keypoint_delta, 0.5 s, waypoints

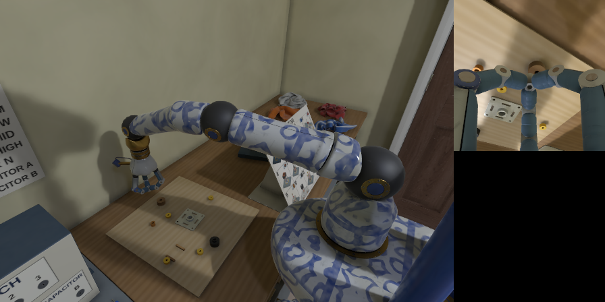R -284 594 689, 0 100 1, 53 -1 85, 7, tips 0 -11 132, 10 6 132, -10 5 132. Base. Camera 681, 0 53 85, 100 0 0

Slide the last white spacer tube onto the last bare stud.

R500500500504500506496500494t500503497i494496496m506497496 B500392500
